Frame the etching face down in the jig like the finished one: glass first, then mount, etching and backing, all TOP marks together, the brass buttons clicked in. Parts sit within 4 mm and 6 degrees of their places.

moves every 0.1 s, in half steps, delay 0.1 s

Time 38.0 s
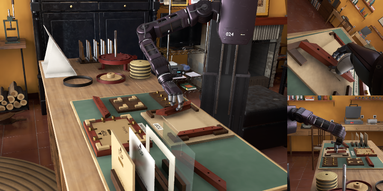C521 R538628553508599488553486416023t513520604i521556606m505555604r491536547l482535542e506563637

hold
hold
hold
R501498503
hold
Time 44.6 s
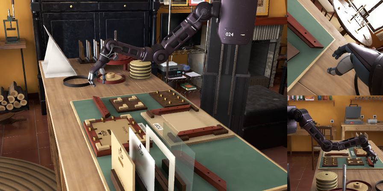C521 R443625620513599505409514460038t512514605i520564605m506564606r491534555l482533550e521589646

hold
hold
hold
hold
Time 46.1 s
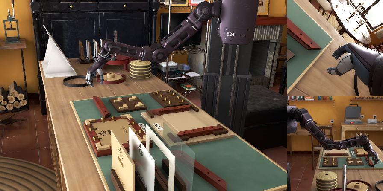C521 R444625614512599505409513461038t512514605i520564605m506564606r491534555l482533550e524589636

B552527499
B554528500
B553526500
B547523500
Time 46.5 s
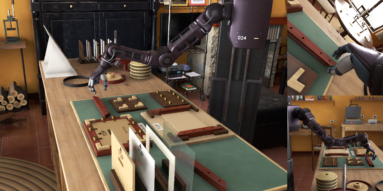C521 R452624589512599505409513461038t512514605i520564605m506564606r491534555l482533550e531589612

B540520499
B529515499
B515507500
hold
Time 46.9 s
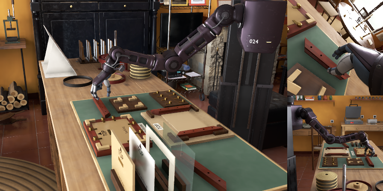C521 R456625572512599506409513462038t512514605i520564605m506564606r491534555l482533550e535589598

hold
hold
R503498497
hold
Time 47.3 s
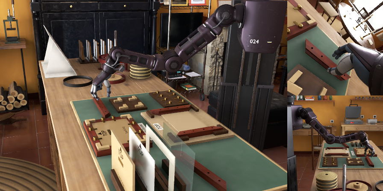C521 R456625573512599505409513462038t512514605i520564605m506564606r491534555l482533550e535589598

hold
hold
hold
hold
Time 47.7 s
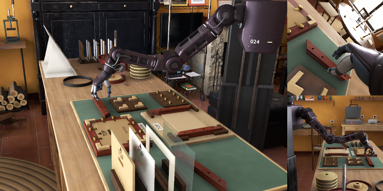C521 R456625573512599505409513462038t512514605i520564605m506564606r491534555l482533550e535589598

hold
R492508504500504500500
R482520508501506498500
R485524507501506498500
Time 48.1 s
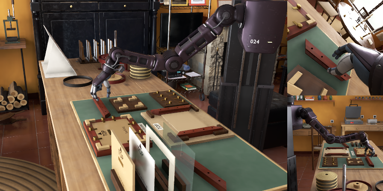C521 R454627574512599505408513463038t512514605i520564605m506564606r491534555l482533550e534587598

R493520502
R503514499
hold
hold
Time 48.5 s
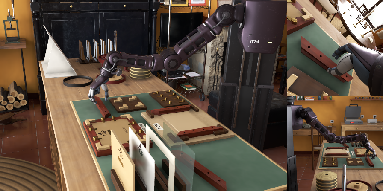C521 R453630574513599505407514465038t512514605i520564605m506564606r491534555l482533550e534587597

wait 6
R502508501
R502518501498502499500
R504524499
R504522499500502500500
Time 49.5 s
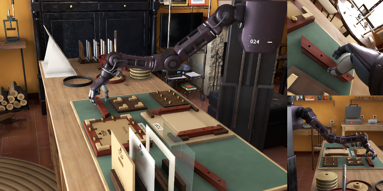C521 R453632574513599504407514465038t512514605i520564605m506564606r491534555l482533550e534587597

R503518499
R503512499
R503506499
hold
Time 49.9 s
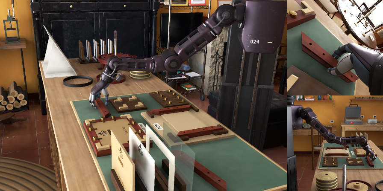C521 R453636574513599505407514466038t512514605i520564605m506564606r491534555l482533550e534587597

hold
Rt500505500i500495500m500494500
hold
R502500501t500505500i500495500m500494500
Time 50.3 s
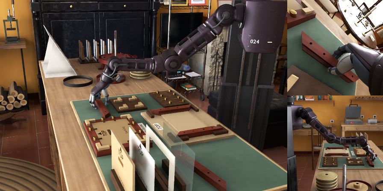C521 R454636574513599505407514466030t512517605i520561605m506560606r491534555l482533550e534587597

Rt500505500i500494500m500494500
Rt500505500i500495500m500494500
R503498499t500505500i500494500m500499500
Rt500505499i500498500m499497499
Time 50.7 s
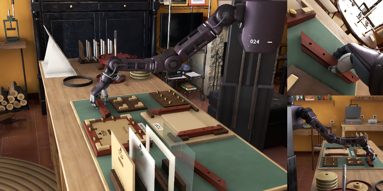C521 R453636574513599505407514466024t512519605i520556606m506556606r491534555l482533550e534587597

Rt501511497i499496498m499494497r500500499l500500499
Rt502517495i499493497m499491496r500500497l500500498
Rt502519494i499492497m500491496l501500498
Rl501501498
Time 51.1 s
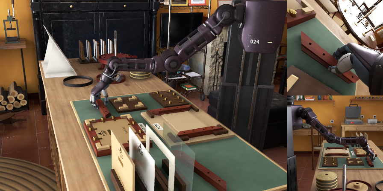C521 R453636574513599505407514466023t512520605i520555605m505555605r491534553l482533548e534587597

Ri499493498m500492497r500500498l501501498
Rr500500498
hold
Rr500500498l500500498
hold
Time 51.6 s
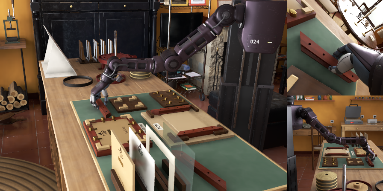C521 R453636574513599505407514466023t512520605i520555605m506555605r492534550l482534545e534587597

hold
R502482501r500501498l500500498
R502466501
R504450499500498500500
R504456499
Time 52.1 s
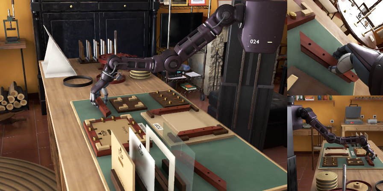C521 R453631574513599505407514465023t512520605i520555605m506555605r492535548l482534543e534587597

hold
R503492499498500499500r500501499l500501500
R503498499
hold
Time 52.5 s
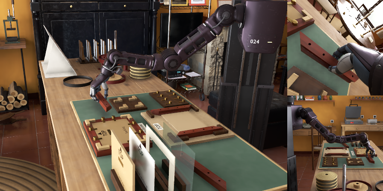C521 R454628574513599504407514465023t512520605i520555605m506555605r492535547l482535543e534587598

hold
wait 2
R502500501
hold
R502498501
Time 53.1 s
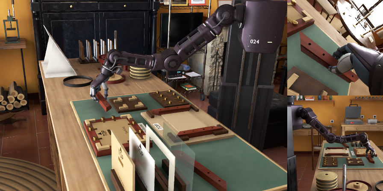C521 R454628574513599504407514465023t512520605i520555605m506555605r492536547l482535543e534587598

hold
hold
R506486496
R508476495500498500500t504519495r500501500
R508478495
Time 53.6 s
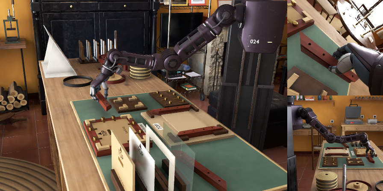C521 R454626574513599504408514465023t512520605i520555605m506555605r492536547l482535543e534587598

hold
hold
hold
R505492493498498499500
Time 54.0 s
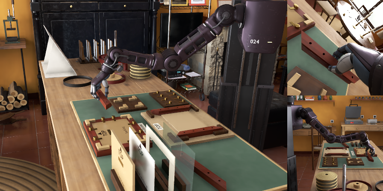C521 R454625573513599504408514464023t513520605i520555605m506555605r492536547l482535543e534587598

R507484488e500498487
R506486489
hold
Rt501519494
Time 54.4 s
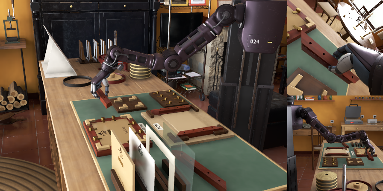C521 R455623572514599503408514463023t513520605i520555605m506555605r492536547l482535543e534587596

R503498499
hold
hold
B499500500
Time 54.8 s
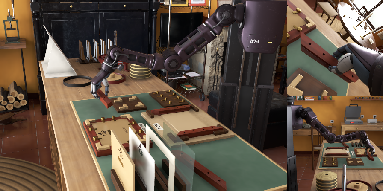C521 R455623571514599503408514463023t512520605i520555605m506555605r492536547l482535543e534587596

B493496500
B482490500
B469483500
R499498510 B458477500
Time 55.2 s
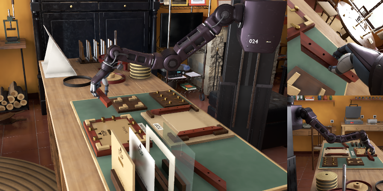C521 R453623578514599504408514463023t512520605i520555605m506555605r492536547l482535543e531587604

B450473500
B447471500
B447471500
B452474500
